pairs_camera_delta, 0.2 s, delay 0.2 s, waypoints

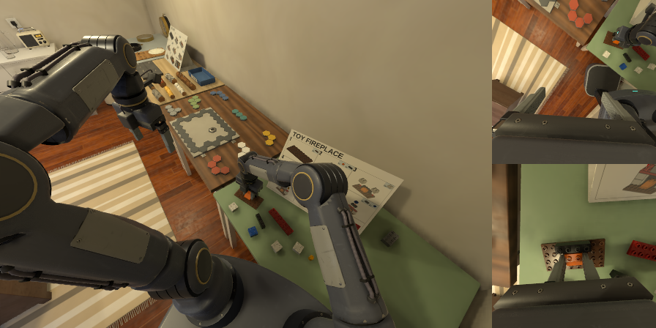R 14 139 847, 0 65 76, 80 46 -39, 30. L -263 -64 528, 0 65 76, 91 32 -27, 110. Base. Camera 763, 0 -65 -76

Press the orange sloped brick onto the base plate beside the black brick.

R: position x=+1 y=+3 z=+4 grip=-30 | L: position x=+0 y=+0 z=+1 | base forward=+0 left=+0 turn_left=+0.0
